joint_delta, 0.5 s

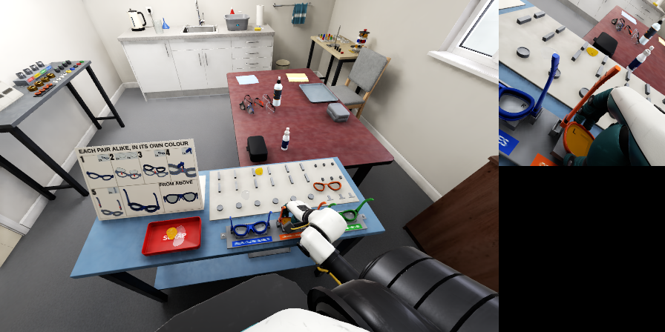R joints -32 26 128 9 -54 33, 310 -295 53, 8 14 -99, 98 -19 5, 39, tips 16 19 125, 24 73 125, 6 73 126, -10 43 56, -22 42 51. Torso joints 462. Base. Head -23 47. Camera 62 -36 714, 63 -26 -73, -39 -92 0

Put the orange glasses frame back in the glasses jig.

R499492484500527481485t501518497i499491499m500492498r500499500l500500500 B500500500
